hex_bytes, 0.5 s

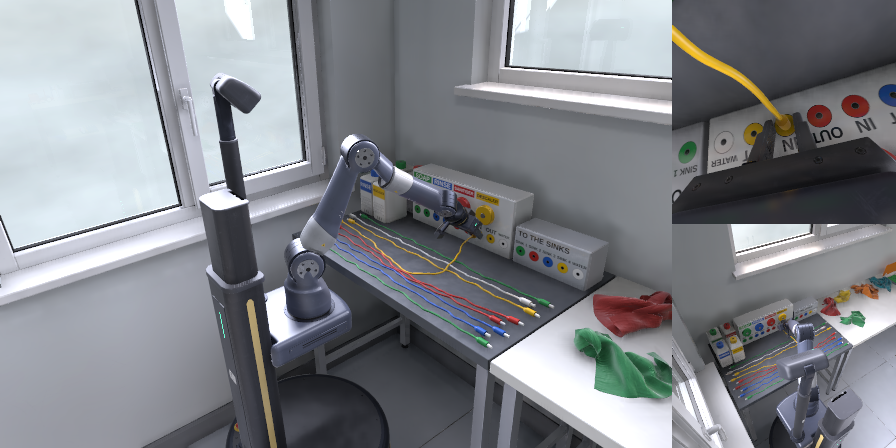R 433 754 1478, 57 71 42, -58 -1 81, 28. Base. Camera 812, -3 42 91, 100 6 0

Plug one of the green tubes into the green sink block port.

8098047B7800800800BF0800800800
